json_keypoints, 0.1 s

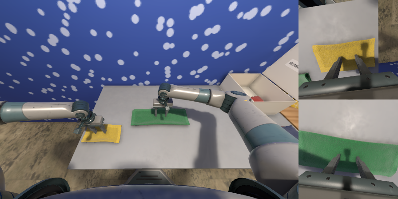R 553 -88 30, 0 0 -100, -1 100 0, 65. L 418 338 30, 0 0 -100, -2 100 0, 53. Base. Head 0 49. Camera 134 2 690, 66 0 -75, 0 -100 0
{"right": {"points": [553.7, -87.9, 150.5, 553.9, -130.3, 30.5, 552.9, -45.7, 30.4]}, "left": {"points": [418.2, 338.8, 150.2, 417.5, 374.8, 30.1, 419.1, 301.9, 30.3]}, "base": [0.0, 0.0, 0.000], "head": [0.002, 0.850]}

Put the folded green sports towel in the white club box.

{"right": {"points": [553.3, -88.3, 138.2, 553.8, -130.5, 18.2, 552.8, -46.0, 18.2]}, "left": {"points": [417.5, 338.6, 137.6, 416.8, 374.7, 17.5, 418.5, 301.7, 17.7]}, "base": [0.1, -0.1, 0.000], "head": [0.002, 0.849]}
